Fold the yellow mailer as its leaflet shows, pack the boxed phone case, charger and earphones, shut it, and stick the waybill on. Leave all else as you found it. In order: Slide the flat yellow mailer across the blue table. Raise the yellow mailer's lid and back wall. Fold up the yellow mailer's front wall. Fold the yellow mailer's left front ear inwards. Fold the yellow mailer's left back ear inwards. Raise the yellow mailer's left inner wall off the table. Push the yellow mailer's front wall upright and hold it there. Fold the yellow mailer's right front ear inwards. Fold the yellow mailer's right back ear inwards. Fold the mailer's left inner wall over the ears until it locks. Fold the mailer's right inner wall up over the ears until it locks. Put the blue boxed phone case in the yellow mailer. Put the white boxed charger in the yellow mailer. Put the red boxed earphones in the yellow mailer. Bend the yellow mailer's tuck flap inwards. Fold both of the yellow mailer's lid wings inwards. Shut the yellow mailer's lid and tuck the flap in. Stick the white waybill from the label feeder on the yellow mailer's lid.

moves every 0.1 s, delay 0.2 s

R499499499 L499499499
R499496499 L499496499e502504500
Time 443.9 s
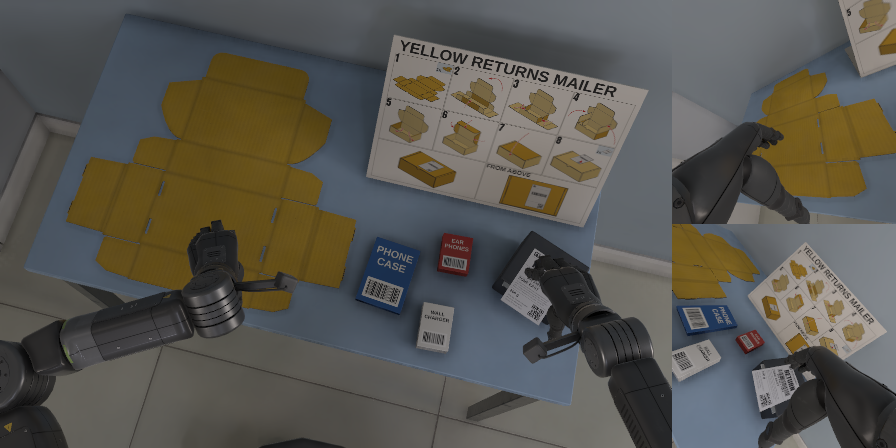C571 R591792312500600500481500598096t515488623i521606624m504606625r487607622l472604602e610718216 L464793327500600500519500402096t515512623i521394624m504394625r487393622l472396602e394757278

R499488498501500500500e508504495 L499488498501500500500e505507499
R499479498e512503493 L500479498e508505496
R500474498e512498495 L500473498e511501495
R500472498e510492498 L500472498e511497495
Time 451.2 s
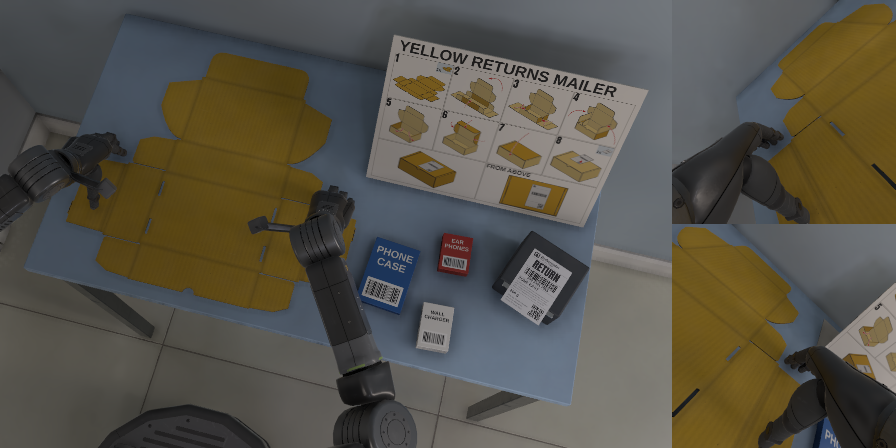C571 R500822354498600491519509598096t515488623i521606624m504606625r487607622l472604602e521780259 L399822379498600492471492405096t515512623i521394624m504394625r487393622l472396602e334776306

R500500499 L499500499
R500502499 L499502499
R500503499 L500503499
R499504499 L500504499
R499504499 L500504499
R500504499 L500504499
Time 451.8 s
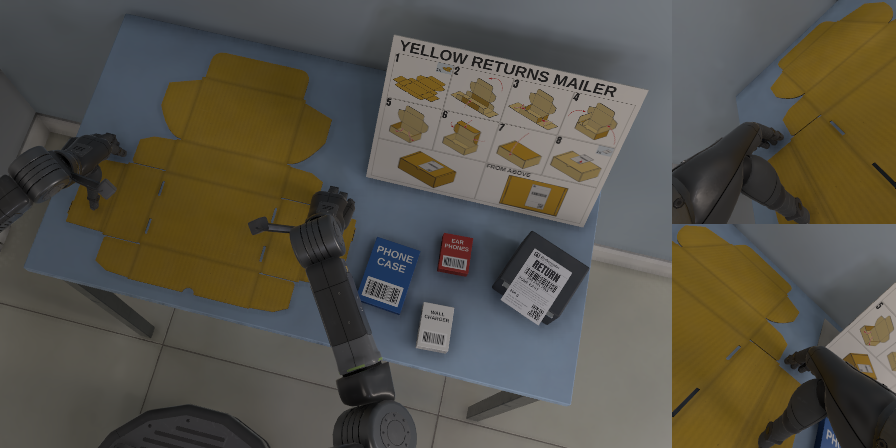C571 R500823354498600491519509598096t515488623i521606624m504606625r487607622l472604602e521781259 L399823379498600492471492405096t515512623i521394624m504394625r487393622l472396602e334776306

R500498499 L500497499
R500498499
hold
hold
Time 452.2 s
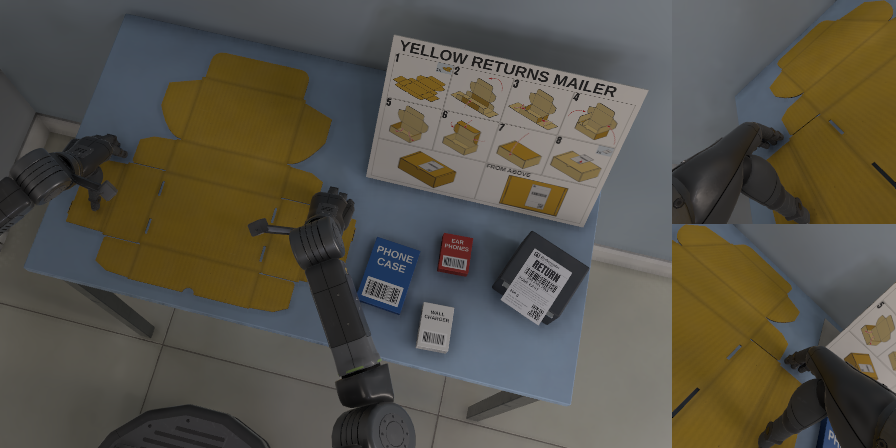C571 R500824354499600492519508598096t515488623i521606624m504607625r487607622l472604602e521781259 L399824379498600492471492405096t515512623i521394624m504394625r487393622l472396602e334777306

hold
hold
R498500490 L498500491500500501500
R496500481 L496501482
R494500472 L494500472
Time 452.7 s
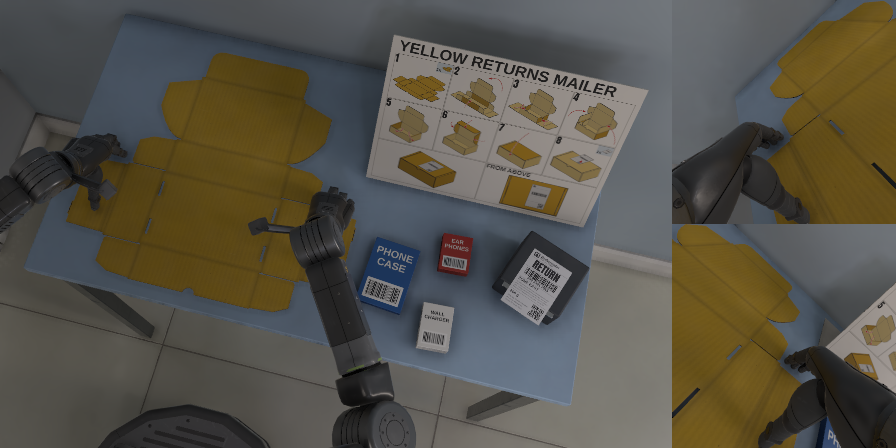C571 R500824354498600491519509598096t515488623i521606624m504606625r487607622l472604602e521781259 L399824379498600492471492405096t515512623i521394624m504394625r487393622l472396602e334777306

R492500468 L492499467
R491500466 L490499465
R490500466499499500500 L490500465
R491500467m500498500 L490500465499499500500
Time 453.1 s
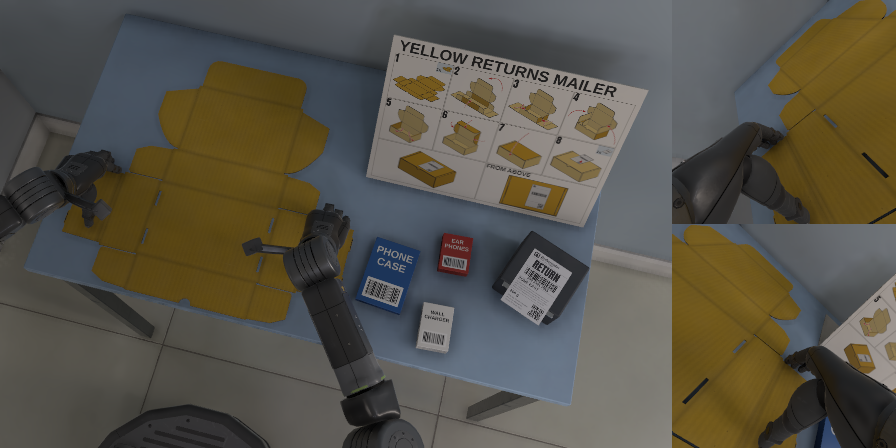C571 R498824344499600492519508598096t515488623i521606624m504607625r487607622l472604602e525783251 L396824369497600492471492405096t515512623i521394624m504393625r487393622l472396602e327778301

R491500467 L491499465
R491500466 L491499466
R491500467499499501500i500499500 L491500467e481495486
R493500476m500499501 L493500475m500502500e485495490
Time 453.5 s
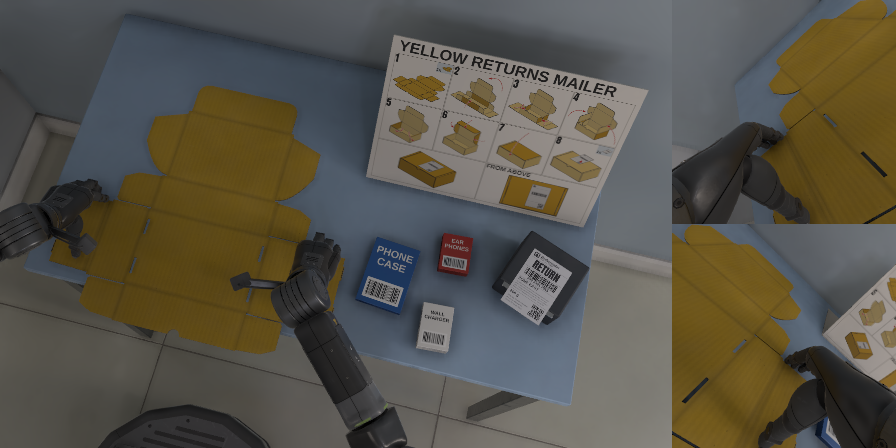C571 R494824330499600492518508598096t515488623i521606624m504607625r487607622l472604602e529785242 L392824354497600492472492404096t515512623i521394624m504393625r487393622l472396602e318779294

R496500486 L495500485
R498500494m500499501 L498500493
R499500498
Lm500501501
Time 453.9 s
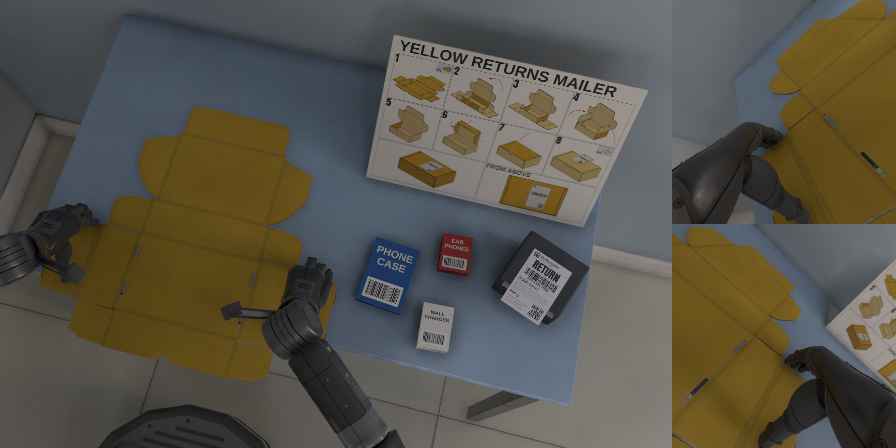C571 R491824320498600492517508598096t515488623i521606624m504607625r487607622l472604602e532785235 L389824343497600492472492404096t515512623i521394624m504393625r487393622l472396602e312778289

Rm500497501
R497498499t500502501i500493502m500495501r500497500l500498501 L501498502t500498501i500503501m500505501r500503500l500502501
R485488500500500500500t500508501i500487501m500490500r500492500l500494503 L505488512499499500500t500492501i500508501m500510500r500508500l500506503
R470477501501501500500t500512501i500486501m500488499r500488500l500492504e489503521 L510477523498499501500t500488501i500511501m500511500r500512500l500508504
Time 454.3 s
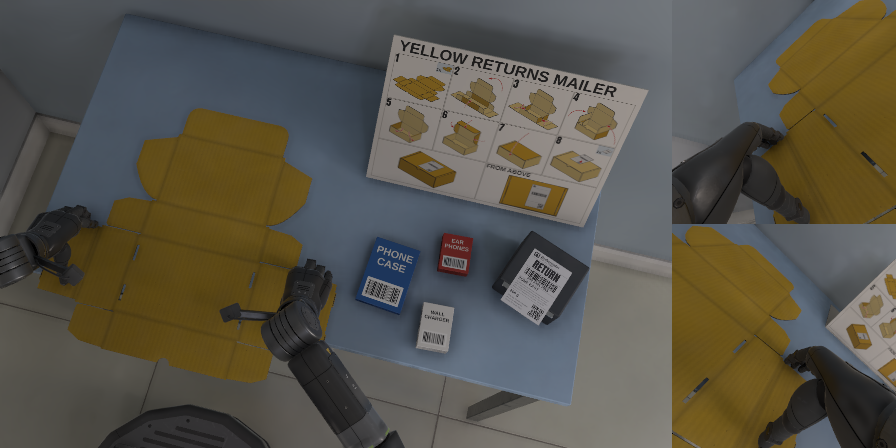C571 R491824319498600492517509598096t515488623i521605624m504607625r487607622l472604602e532785235 L389824343497600492472491404096t515512623i521394624m504393625r487393622l472396602e311778289

R460477501502501499500t500513501i500495500m500490499r500488500e483506527 L514475532498499501500t500486501i500513500m500511500r500512500
R454484499502501499500i500497500m500495500r500495500l501496502 L516480535498499500500i500511500m500512500r500512500l500504502
R452491497502502500500t500501500m500500501r500496500l501496502 L517486536498499500500t500495499i500512500m500512500r500512500l501507503
R452494497502502500500t500502500i500492500m500497500 L518488537498499501500t500498498i500505500m500511500r500511500l501511503
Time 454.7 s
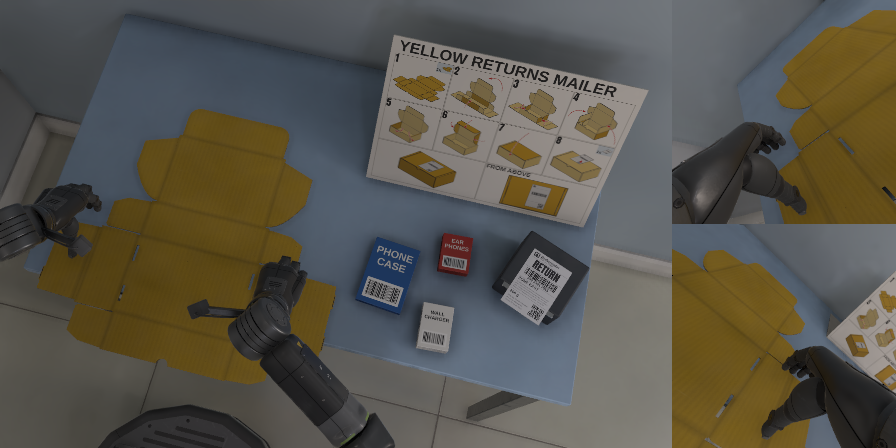C571 R480817319499600493518507598080t515498625i521592625m504595625r488595622l472597606e528787242 L393817351497599490473489404081t515502625i521406625m504405625r488405622l472403606e318776296

R452498496502501499500t500497499i500499500m500497500l500501500 L520491537498499501500t500493499i500505500m500505500r500505500l501511502
R451501496502501499500t500500499i500501500l500499500 L520494537498499501500t500498500i500502500m500501500r500503500l500508501
R451505496502501500500 L520496537t500485499i500510499m500504499
R452508495502501500500i500501500m500499500e465510515 L520497537499499500500t500497500i500503500m500502500
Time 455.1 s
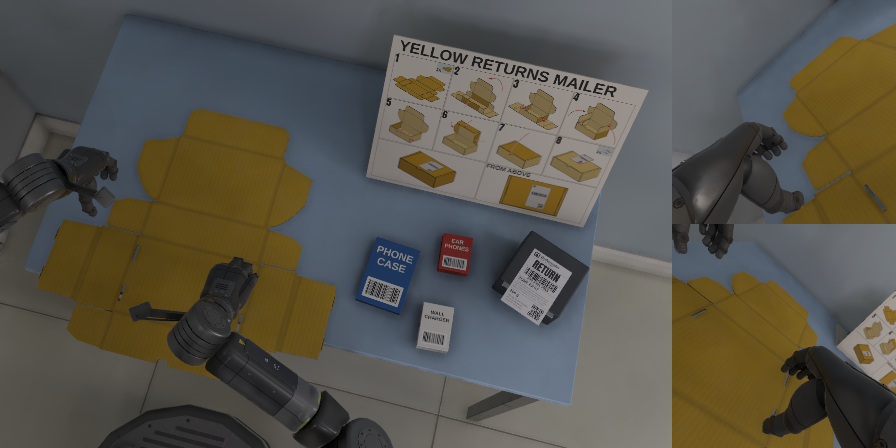C571 R457815319500600496521504598073t515502625i521588625m504591625r488591622l473594607e514793252 L402812369496599485475484404060t515492624i521416625m504418626r488418622l473415609e332774306

R455515494502501500500t500513501i500493501m500496500e467509510 L520498537499499500500t500496500r500501500
R461519495502501500500t500502500i500501500m501500500l499503499 L520500537499499501500
R477518497i500502500m500501500 L520501535499499501500
R492513498t500495499 L519501533499499500500
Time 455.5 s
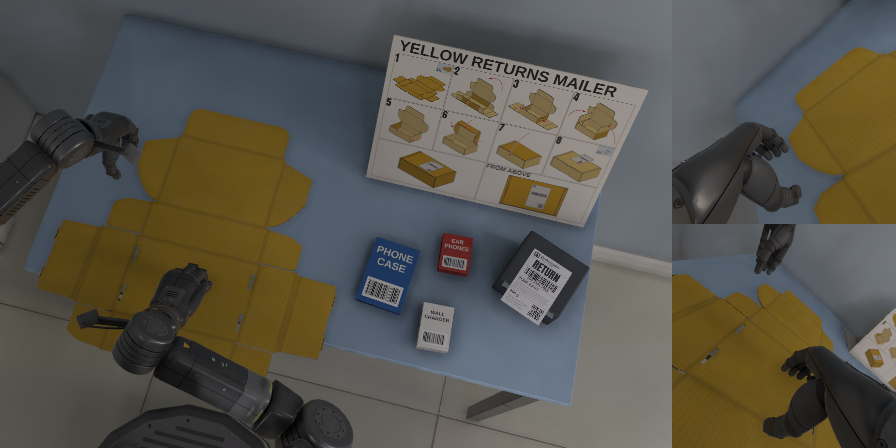C571 R437820317500600499523501597067t515506625i521587626m504589625r488591622l473589609e499798259 L410811385495598481476481405051t515487624i521421625m504420625r488419622l473417610e349769314

R500508498504500499500 L513500523
R501504496509500498500 L506500509
R500503495512500498500
R500503495512500497500
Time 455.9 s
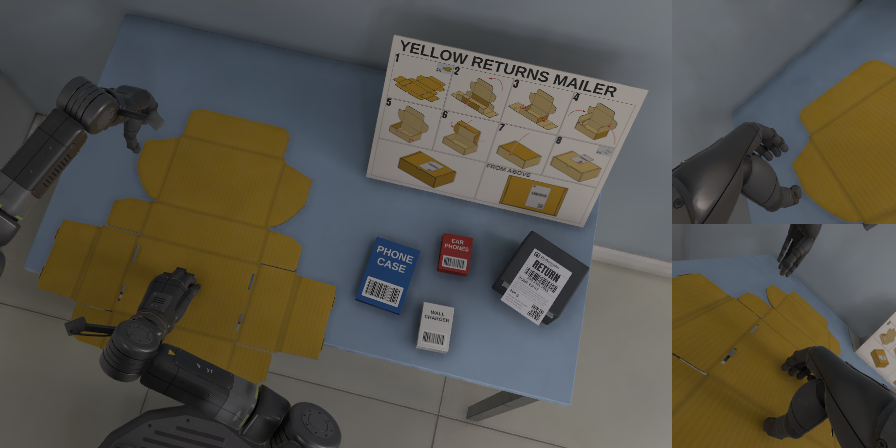C571 R433824317501600504523496597072t515503624i521591626m504590625r488591622l473591609e494800258 L417812397495598479477478405051t515487624i521420625m504420626r488419622l473417610e369760318

R500503496510500497500t500499500
R500503497507500498500
R501502498505500499500
Rt500498500m500501500
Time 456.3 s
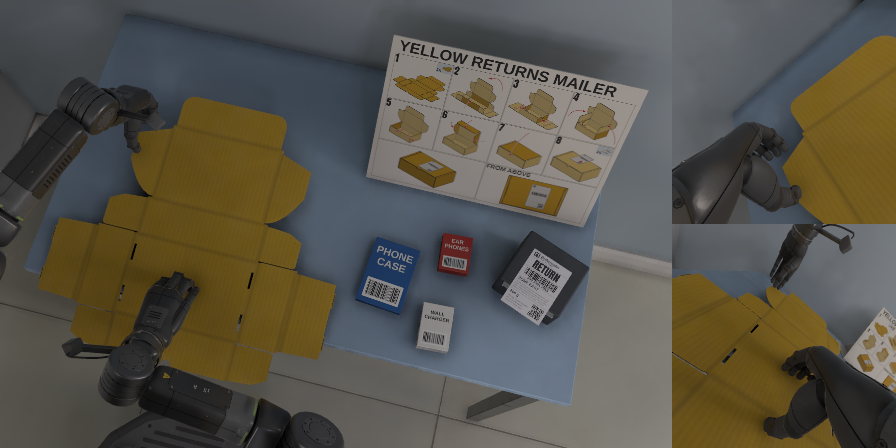C571 R432825316505598520523480595072t515504624i521591626m504590625r488591622l473591609e496802254 L417812397495598480477479405051t515487624i521420625m504420626r488419622l473417610e370760318

hold
hold
Rm500501501 L498501489
L497502480
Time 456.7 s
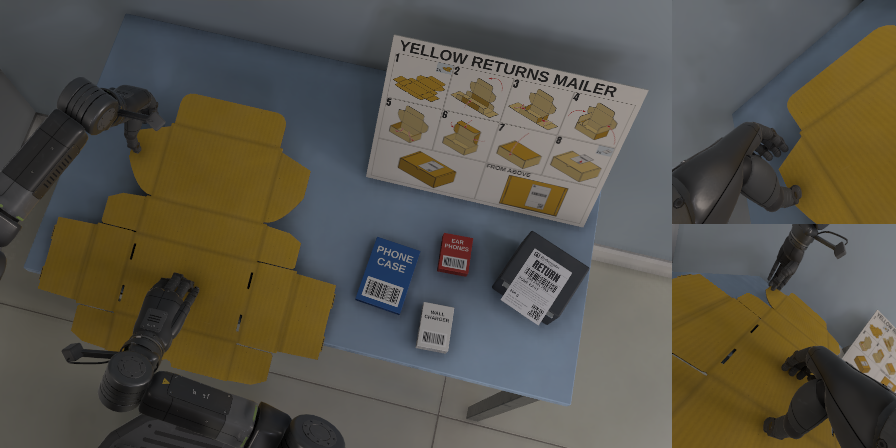C571 R432825316505597523523476594072t515503624i521591626m504590625r488591622l473591608e496802253 L417812397495598480477479405051t515487624i521420625m504420626r488419622l473417610e370760318

Rm500502501 L497499483
R501502499499500500500 L499492492
R502502501493500501500e500497505 L500490495
R502501503488500503500 L499489494e493495503
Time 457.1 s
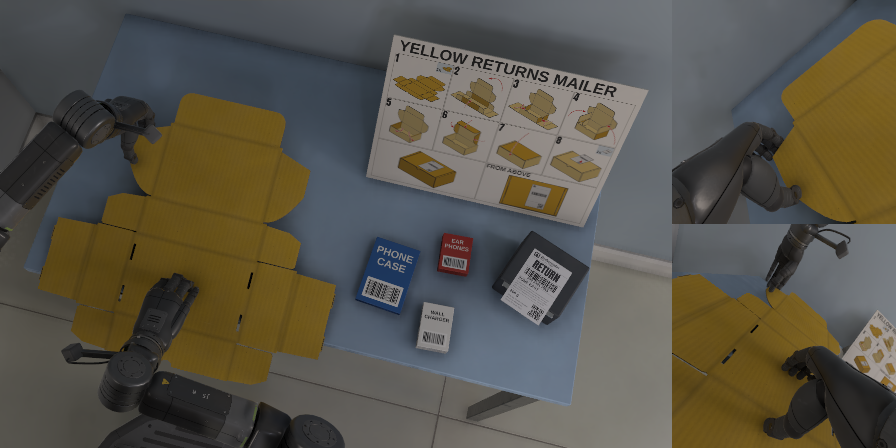C571 R432825316505597523523476594073t515503624i521591626m504590625r488591622l473591608e496802253 L416813392495598480477480405052t515487624i521419625m504420626r488419622l473417610e363765317

R502502504485500503500 L499488493
R502503503485500503500t500500501 L499485491
R502504502487500503500 L498480487500501500500i500503500
R502504500489500503500t500501500m501503501 L496475483500503500500
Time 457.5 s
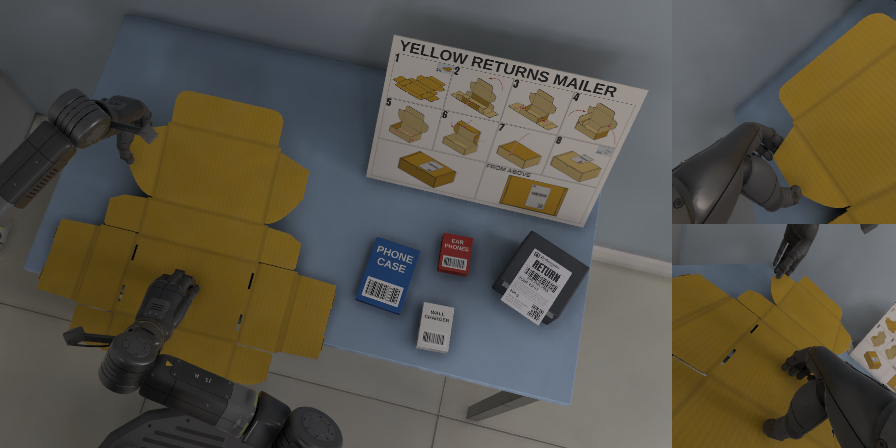C571 R433825317502600507523492597074t515502624i521591626m504590625r488591622l473591608e495801256 L415808389495598480477480405053t515487624i521418625m504420626r488419622l473417610e360764317

R502505499t501500500m501503501 L494468476500506500500i500504500
R501506498495499500500t501506500i500497500m500500501 L491464469499508500500
R501506498t501512500i500494500m500498500 L490464463499509500500
R501506498497500500500t500500499i500500499m500502501 L491471465499509501500i501505500
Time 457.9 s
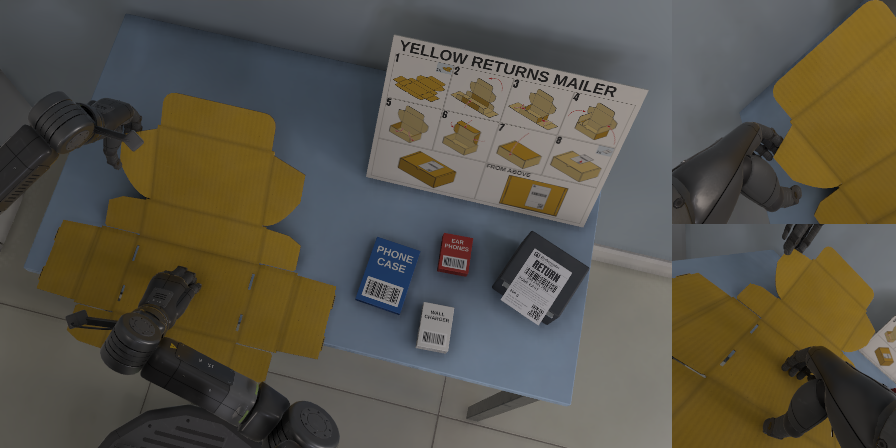C571 R433824318499600498524503597073t515502625i521591626m504589625r488591622l473591608e494800258 L413797381494598481472480406053t515487624i521418625m504420626r488419622l473417610e353763317

Ri500501500 L496489485499504501500
Rt499493500i500501500m501504501 L503507507499498500500
L507517520500495500500
R502506498m501503501 L508520524500494500500
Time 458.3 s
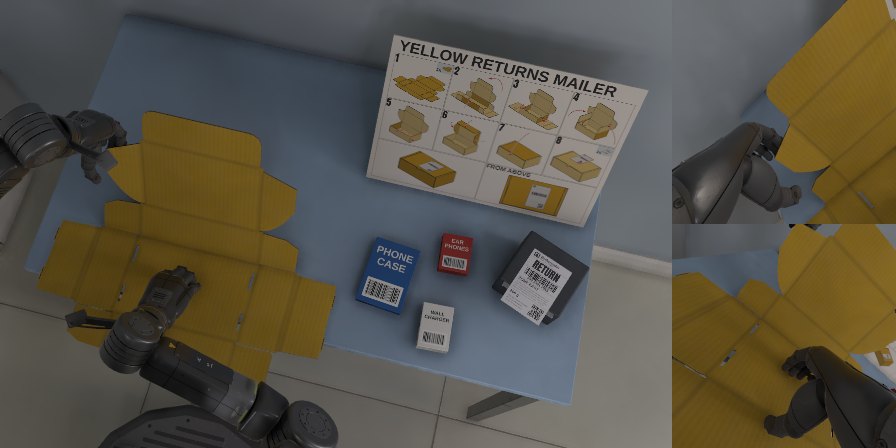C571 R433824318499600497524503597069t515506624i521591625m504589624r488591622l473591608e493800259 L409788371492598481464479409052t515487624i521419626m504420626r488419622l473417610e344762316

Rm501504502 L509527528500493500500
R501504498 L510536531500492500500
R501496497500499500500i500500501 L509541529501494500500
R501489497502499500500m501504502 L507538524
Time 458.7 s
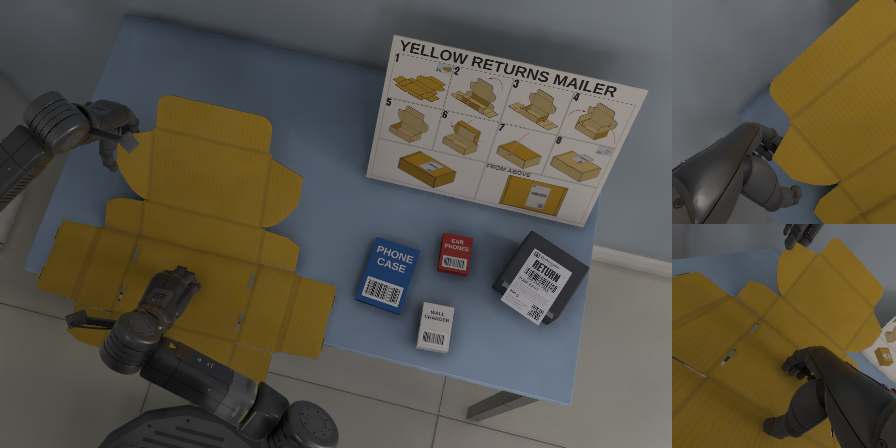C571 R433824318499600497524503597073t515503625i521591625m504589624r488591622l473591608e493800259 L413797381494598479472478406051t515487624i521421625m504420626r488419622l473417610e352763317

R502488498502500500500 L503523513
Ri500499500m500498499 L501507504i500498500
Rm499497499
R500499499
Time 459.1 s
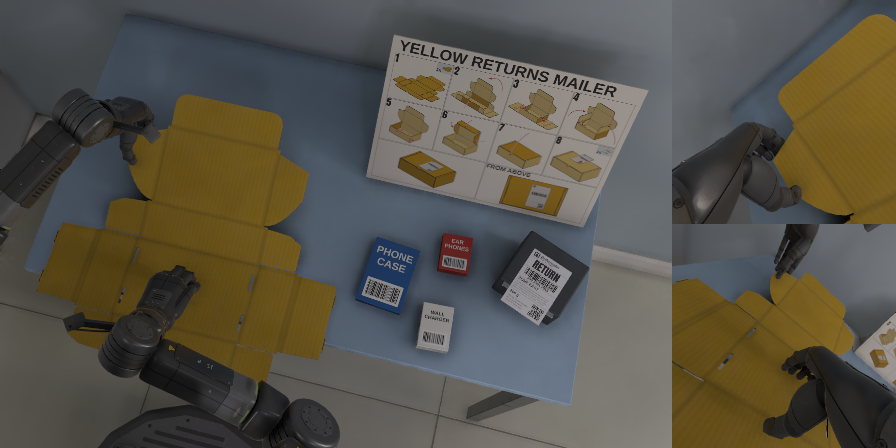C571 R433821317500600500523500597075t515503625i521591626m505594627r488591622l473591608e494800259 L416812391495598479477478405050t515487624i521422625m504420626r488419622l473417610e362765317

hold
hold
hold
R500498499
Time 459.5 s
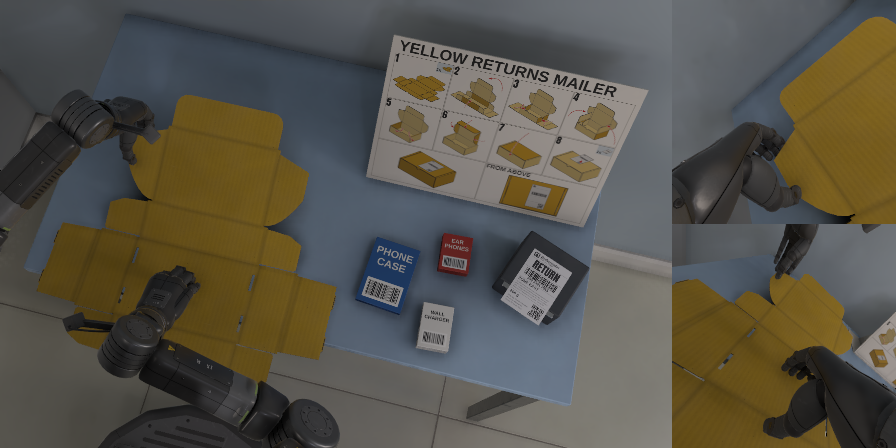C571 R433821317500600499523501597073t515503625i521590626m504591626r488591622l473591608e494800259 L416812391495598480477479405051t515487624i522420625m504420626r488419622l473417610e362765317

hold
hold
hold
R500497500507500498500t500504500i500497500m500495500r500495500l500494501e505498501 L500500499
R500494500513500497500t500509500i500491500m500489500r500489500l500488501 L500502499
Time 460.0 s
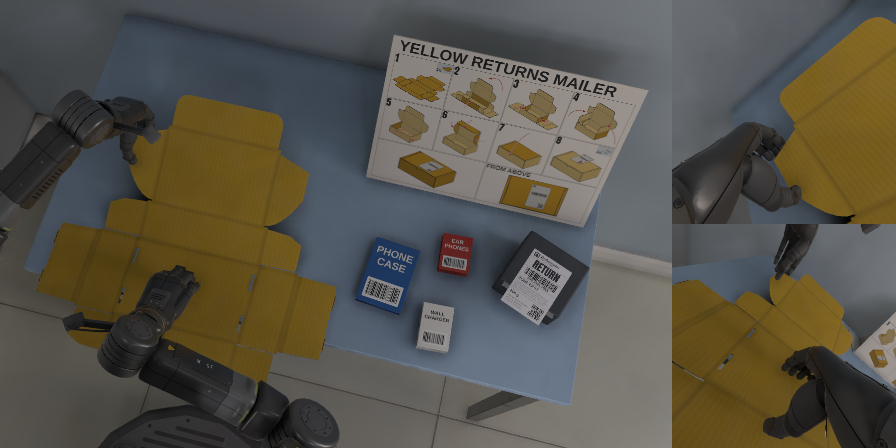C571 R433821317500600499523501597073t515503625i521590626m504591626r488591622l473591608e493799259 L416812391495598480477479405052t515487624i521420625m504420626r488419622l473417610e362765317

R500493500515500497500t500510500i500490500m500488500r500488500 L500503499
R499494500515500497500t500510500i500490500m500488500r500488500 L500502499
R499495501515500497500t500509500i500489500m500487500r500488500l499494499 L500502499
R499497503514500497500t500509500i500488500m500487500r500488500l500490500 L500502500
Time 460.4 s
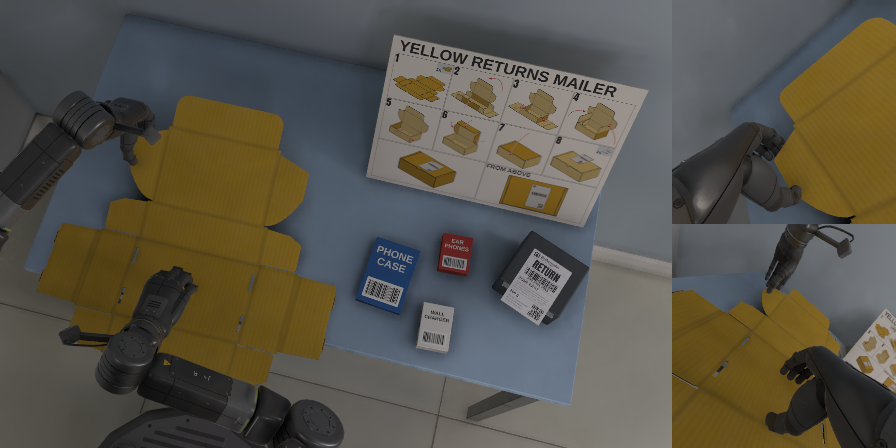C571 R433818318504599517523483596055t515511625i521582626m504580626r488580622l473579610e495799259 L415813391495598480477479405052t515487624i521420625m504420626r488419622l473417610e362765317

R500499504514500496500t500510500i500487500m500487500r500488500l500490500 L500503500
R501500504515500496500t500511500i500486500m500487500r500488500l500489500 L501502499
R501501504515500497500t500512499i500487499m500494499r500489500l500488500e505500497 L501502499
R500503503515500497500t500512499i500492499m500494499r500494500l500494500e505500497 L500502499
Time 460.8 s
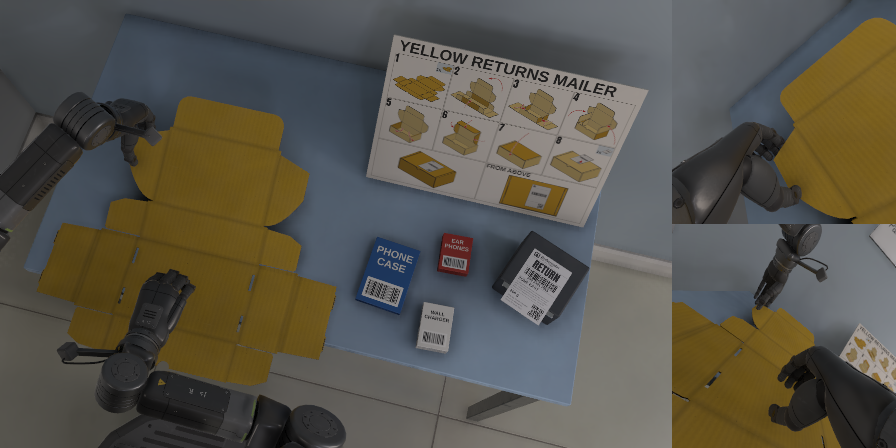C571 R433817320508593535522464591033t515520625i521569626m504566626r488568622l473571610e497800257 L415814391495598480477479405052t515487624i521420625m504420626r488419622l473417610e362766316

R501505503515500497500t500504499r500497500l500495500 L500503499
R501506502515500497500t501513495i500492497m500494498r500499500 L500502499
R501506502514500497500t500502500i500499500m500499500 L500502499
R500507501514500497500 L500502499500499500500
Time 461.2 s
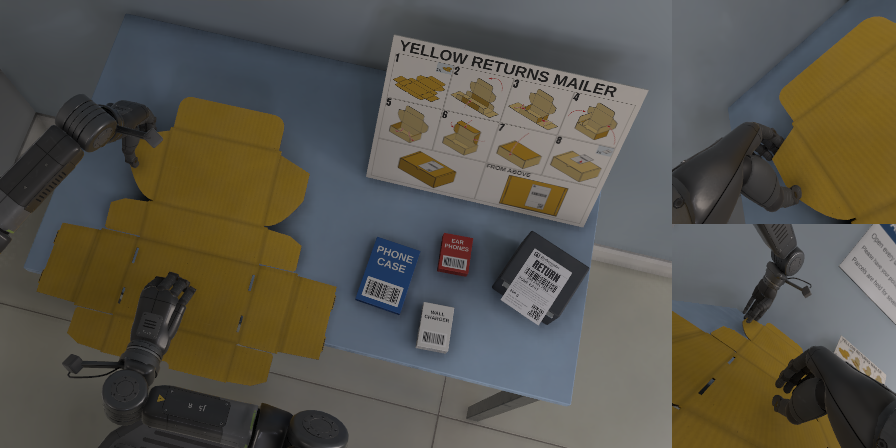C571 R433819323514581557519442579009t515533624i521557625m504557625r488558622l472560610e498800255 L415816391495598480477479405052t515487624i521420625m504420626r488419622l473417610e363766316

R500508501509499498500 L500502500
R500509500t500501500i500499500m500499500 L500502500
R500510499t502515495i499492497m500496498
R500510499t500501500i500501500m500500501 L500497498
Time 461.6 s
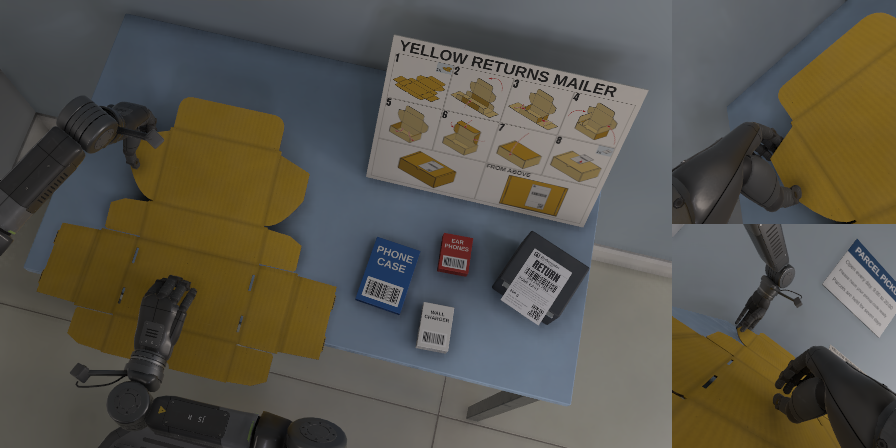C571 R434822325516571569516429569006t515535624i521556625m504556625r488557622l472559610e498802253 L415818391495598479478479405052t515487624i521420625m504420626r488419622l473417610e363767316

R500506499t500502500i500499500m500499500 L499487495
Rt500500501i500498499e500499503 L498478491e487494502
Rt501505499i500493498m500498499 L498473489
Rt500491503i500501500m500502500 L497471488500501500500i499500500
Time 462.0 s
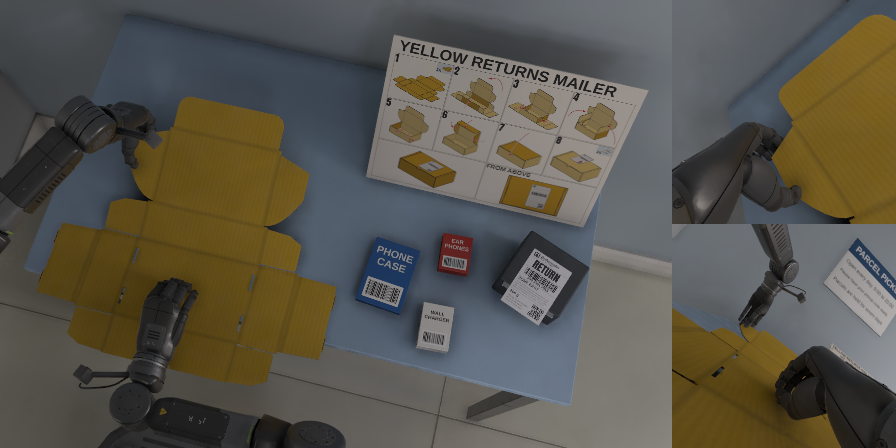C571 R433825324516571569516429569000t515544621i521555625m504555625r488557622l472559610e498803251 L415815390495598480478479405052t515487624i521420625m504420626r488419622l473417610e362767316

Rt500489504m500502501 L495464480500503500500
Rt500487504 L493458471500506500500
Rt500486504 L491458464499508500500
Rt499485504 L489462460499510500500i500502500
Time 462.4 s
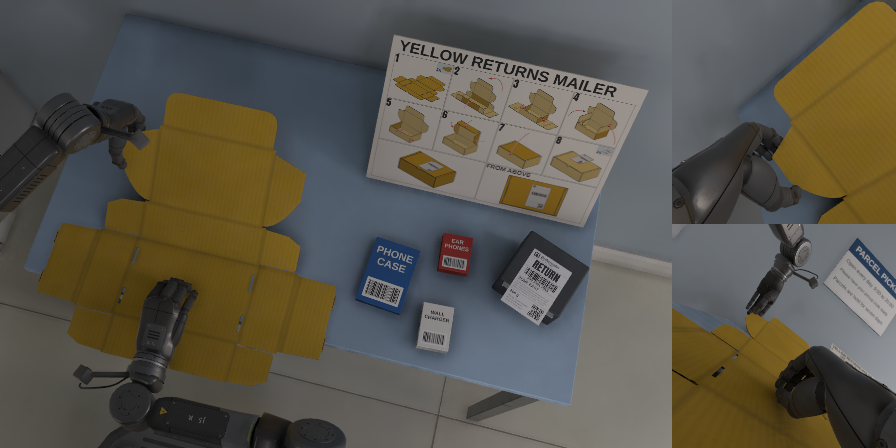C571 R433825324516571569516429569000t515544622i521556625m504556625r488557622l472559610e498802252 L413801383495598481475480405052t515487624i521419625m504420626r488419622l473417610e355764317

Rt499484504 L489468457499510501500
Rt499483504 L488472455499510501500i501503500e472496494
Rt500482504 L488478452499510500500i501504500e472497492
Rt500481504 L487483450499510500500
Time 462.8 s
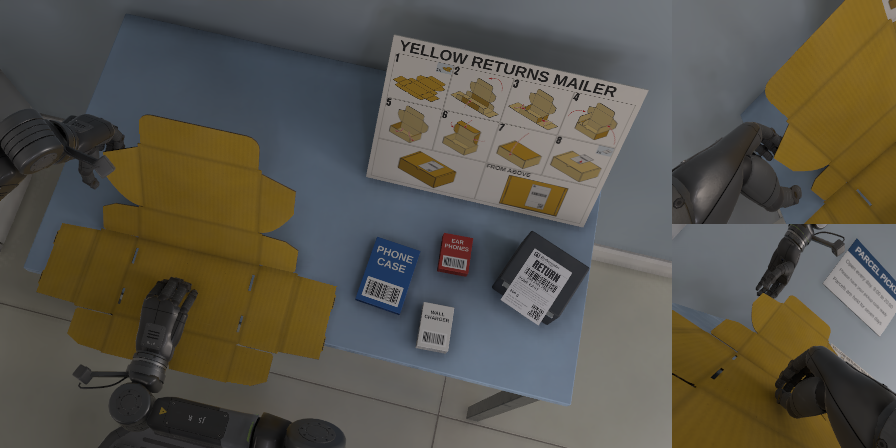C571 R433824325516570569516429568000t515543623i521556625m504556626r488557622l472559610e498802252 L408786367492598482463480410053t515487624i520418625m504420626r488419622l473417610e343763315

Rt500480504 L487491448499510500500
Rt500480504 L487498448499510500500i500504500
Rt499479504 L487505449499510500500
Rt499478504 L488511451499510500500
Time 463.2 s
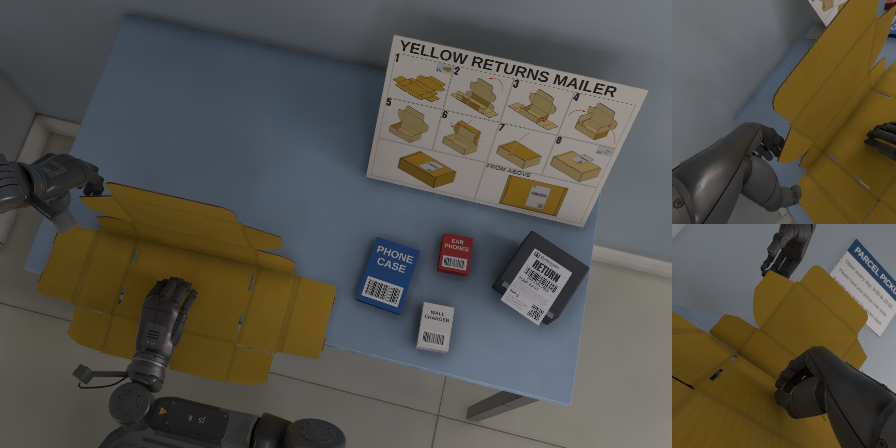C571 R433824325516570569516429568000t515542623i521556625m504556626r488557622l472559610e498802252 L402781345489598483450480416052t515487624i521419626m504420626r488419622l473417610e330763311

Rt499477504 L489519452499507500500
L490524455499504501500
Rt499476504 L492525463
L495521473i500502499
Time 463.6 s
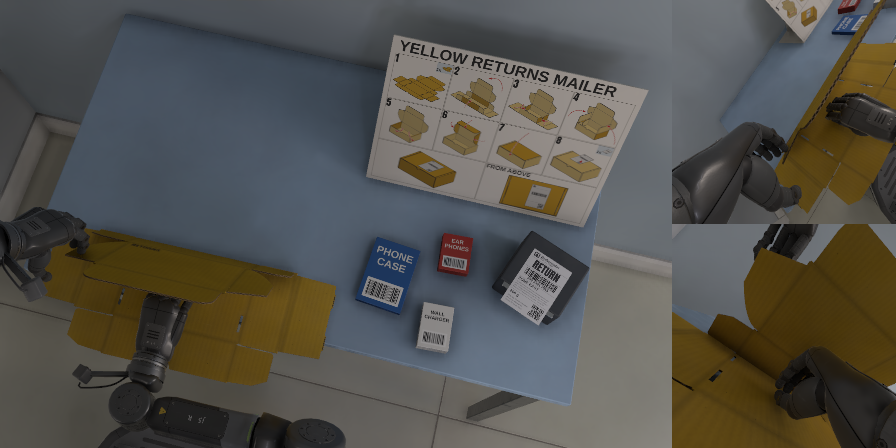C571 R433824325516570570516429568000t515541623i521556625m504556626r488557622l472559610e498802252 L396787325487598484440480423051t515487624i521420626m504420626r488419622l473417610e319767303

Rt499475504 L498512486
L501502498
Rt499474504m500501500 L505487516i500501500
Rt500473504 L508474531500500500500
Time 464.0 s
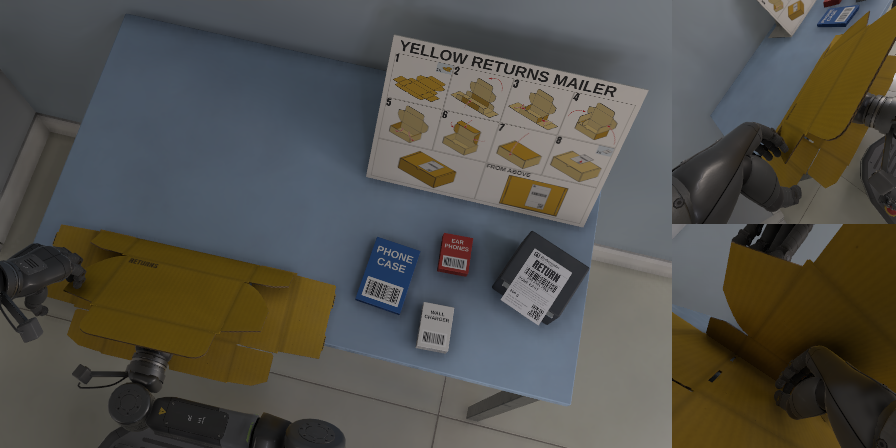C571 R433824325516570570516428568001t515540623i521556625m504555625r488557622l472559610e498802252 L394794315487598484440479423051t515487624i521421625m504420626r488419622l473417610e313771296

L511471542500498500500
Rt500473504 L511475546501495500500i500499501
L503483546503492498500
Rt499473503 L491492543507491495500
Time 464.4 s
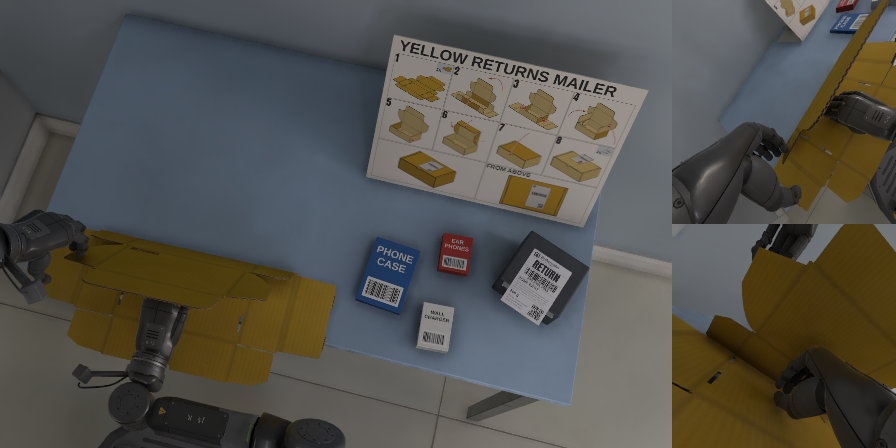C571 R433823325516570570516428568002t515539624i521556625m504556625r488557622l472559610e498802253 L398785329487598483441479422051t515487624i521422625m504420626r488419622l473417610e319767302

L477504535512492493500
L469512526514494492500
L478510513510497495500i500500499
Rt499472503 L492503504505499498500
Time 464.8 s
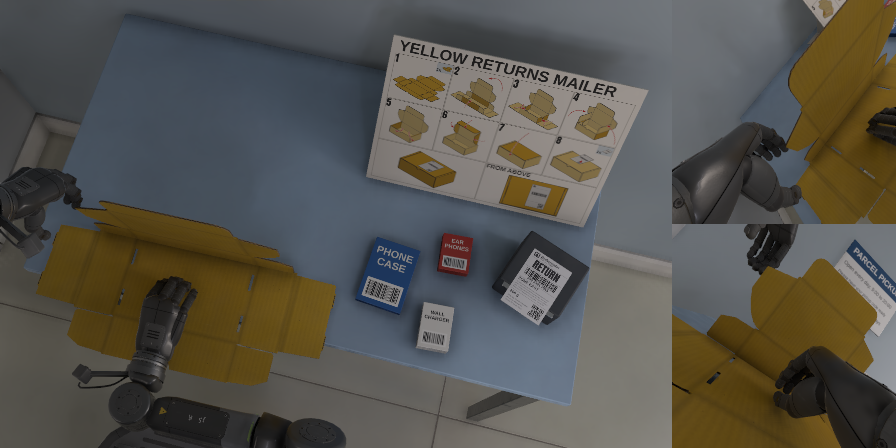C571 R433823325515570570516428568003t515539624i521556625m504556625r488557622l472559610e498802253 L394782345495599491449490415052t515487624i521420626m504420626r488419622l473417610e318766303

Li500499500
hold
hold
hold
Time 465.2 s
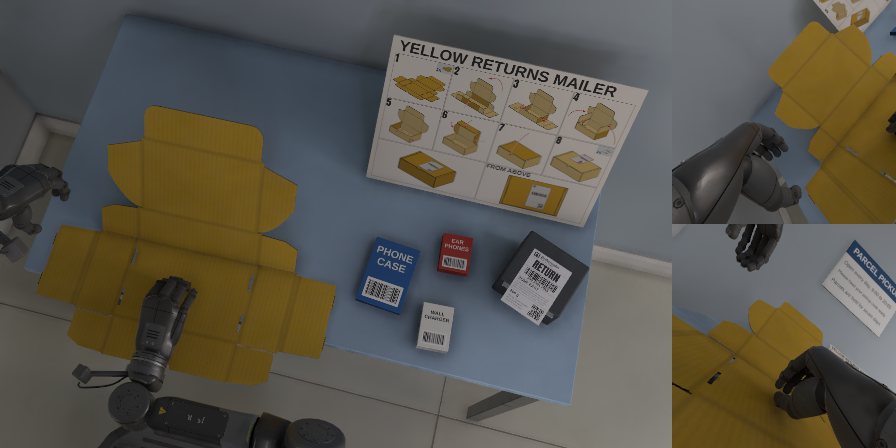C571 R433823325516570570516428568003t515539624i521556625m504556625r488557622l472559610e498802253 L389785348500600501451500413052t515487624i521420625m504420626r488419622l473417610e311767296

L501500500
Rt499473502 L502501501
hold
hold
hold
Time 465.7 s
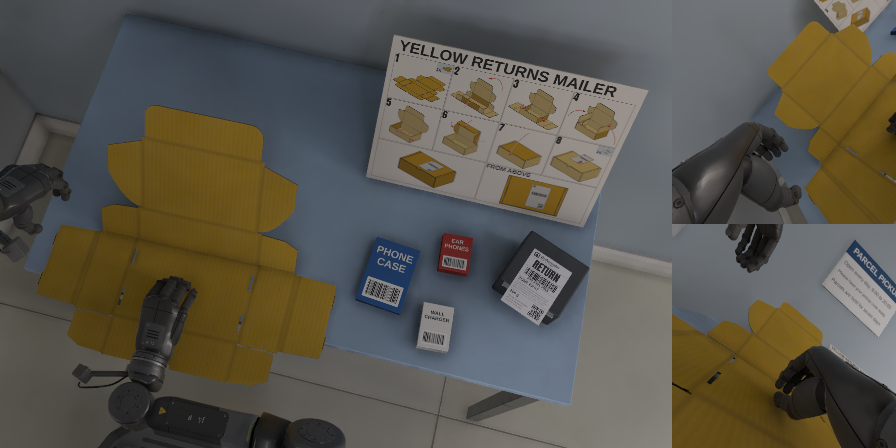C571 R433823325516570570516428568003t515538623i521556625m504556625r488557622l472559610e498802253 L389786349500600501451500413052t515487624i521420626m504420626r488419622l473417610e311767296

hold
R501497497 L500507492504499498500t500495500i500505500m500505500r500505500l500503500
R502488497497500500500t500474504 L499516485508498496500
R508487498491498500500t499478504 L498520482510498495500t500495500i500505500m500505500r500505500l500503500e477505473
R513491498484496501500t499487502 L499520482511498495500t500496500i500505500m500504500r500504500l500503500
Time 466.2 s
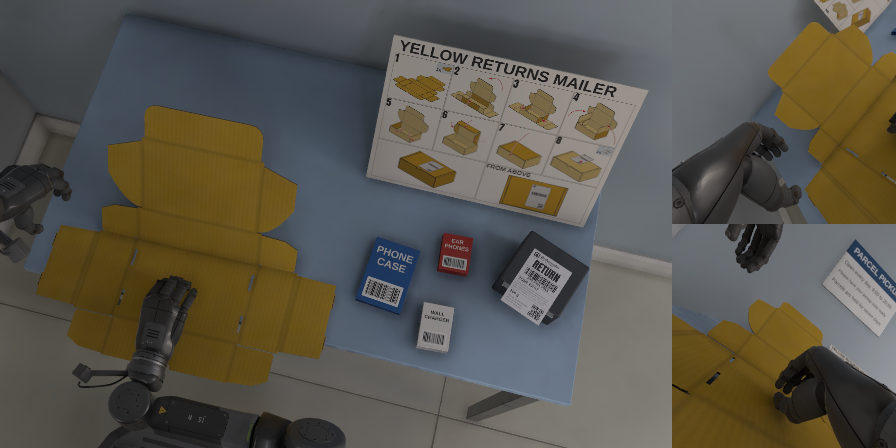C571 R433823325516570569516429568007t515534623i521556625m504556625r488557622l472559610e498802253 L389787348501600503452503413050t515486624i521420626m504421626r488420622l473418610e310768295

R517494499481494502500t498495501e524485504 L500520483511498495500i500503499m500502499r500503500l500505500
R518494499481494502500t498503500e524482505 L501521483511499495500t501487498i500507499m500504499
R518493500482494502500t499513499e522482505 L501522484510499495500t500499500i500501500m500501500l500502500
R516493499481494502500t500518498e520483505 L501523485510498495500t500492499i500504500m500503500l500501500
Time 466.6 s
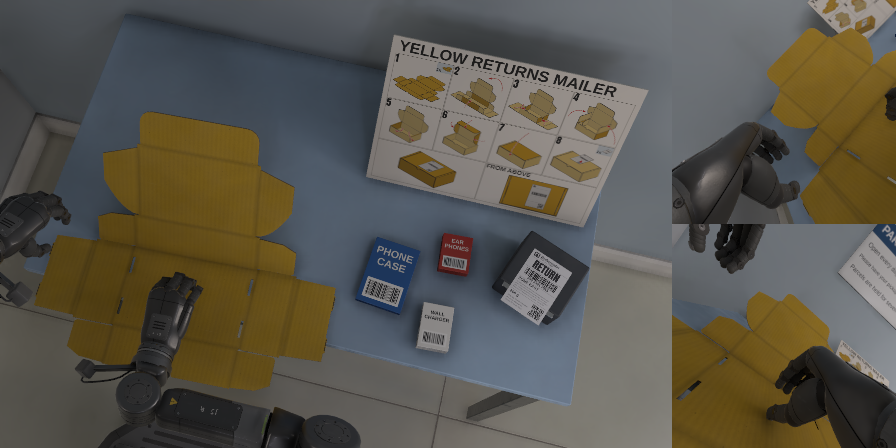C571 R437819324511582555514443581025t515516627i521556625m504556625r488557622l472559610e505798254 L388796341508598518455520413039t515480625i521427625m504427625r488426622l472422610e301770284

R516493499481494502500t501516497e518482506 L502522487510498495500t499505501i500497501m500499501
R516493500481494502500t501510498e517481507 L503522487511498494500i500498500m500499500
R516494500481494502500e516481507 L504523488511498495500
R515495499482494502500 L505522488510498496500
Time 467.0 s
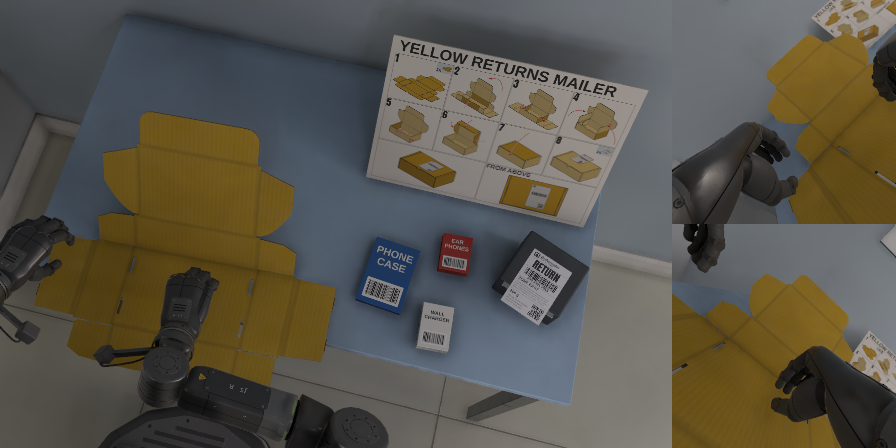C571 R444817322505595532507468594009t514532626i521556625m504556625r488557622l472559610e514791256 L389805335515593533459536416029t516474624i521430625m504429625r488427622l472425610e297774272

R511497500488489501500t500501500 L508515485508498496500
R507499502495484500500 L511507482507498497500
R506501503498482500500 L513503480506498498500
R505502502499481500500 L513503480505497499500
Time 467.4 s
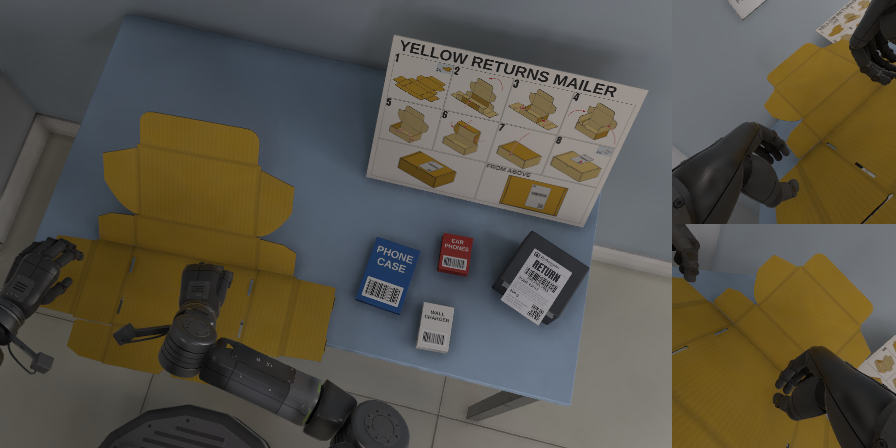C571 R449815322500600509496491600005t515537625i521556625m504556625r488557622l472559610e521783258 L391813330521586546465550421036t515479625i521428625m504427625r488427622l472425610e298783261

R505502503499481499500 L513503480505497499500
R504503503499481499500 L512503481505497498500
R504503503499482499500 L512503481504498498500
R504503503499482500500 L512503480503499499500
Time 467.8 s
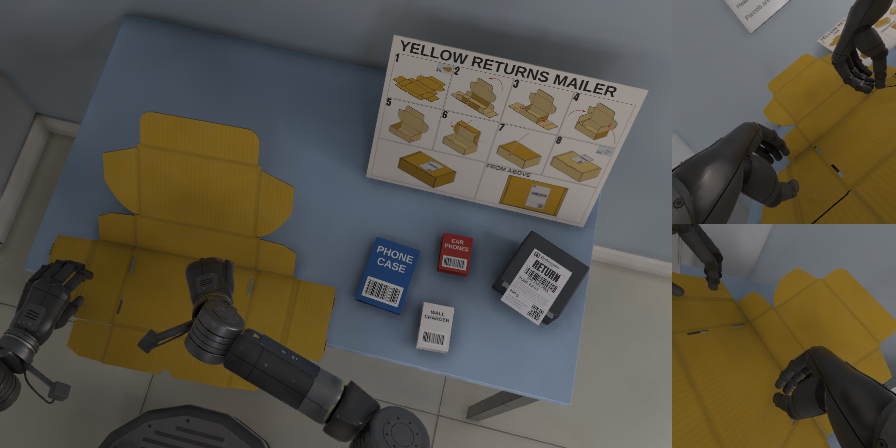C571 R451816323499600507472493596004t515537625i521556625m504556625r488557622l472559610e527778255 L396815323521582553469557424036t515479625i521428625m504427625r488427622l472425610e304792251

R504502503499481500500e509484502 L512503480
R503503502499481499500 L512503481e509508488
R503503503499481499500 L511503481e509507489
R503504503498481499500 L511503481e509507487
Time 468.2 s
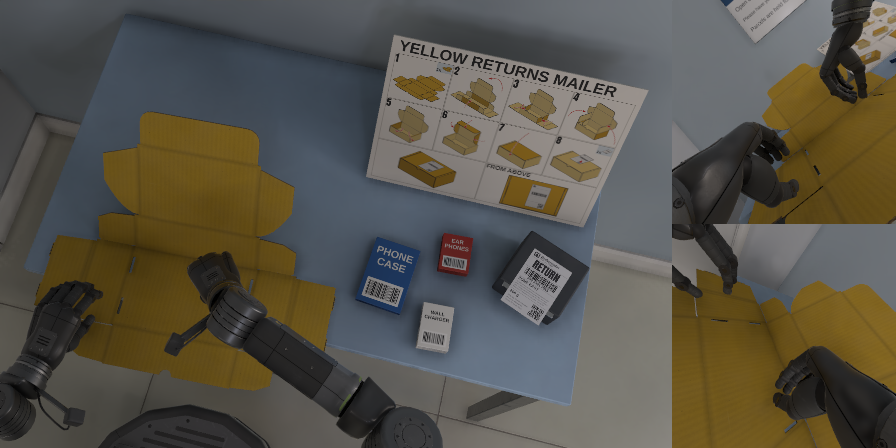C571 R453817324499600504444496583004t515537625i521556625m504556625r488557622l472559610e531772255 L401816314521579558472562426036t515479625i521428625m504427625r488427622l472425610e309798243

R503504503498482499500 L510504480e509506485
R502504502499481500500 L510503480e509505485
R502504502499481500500 L509503480e508504485
R501505502499481499500 L509503480e508504485
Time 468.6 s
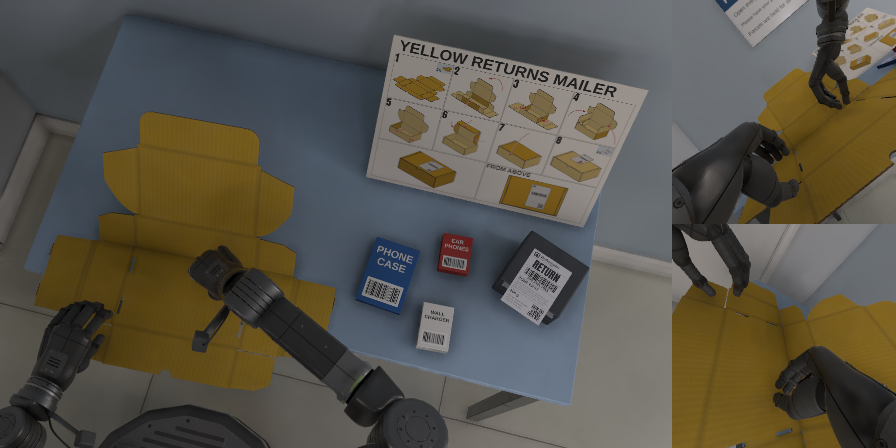C571 R454819325499600502424498564004t515537625i521556625m504556625r488557622l472559610e532767258 L406817305521579558472562427036t515479625i521428625m504427625r488427622l472425610e312801237

R501504502499481499500 L508504479e507503485
R500504502499483499500 L507503481e506501486
R500502501500489500500 L504502488e503500491
Le501500497
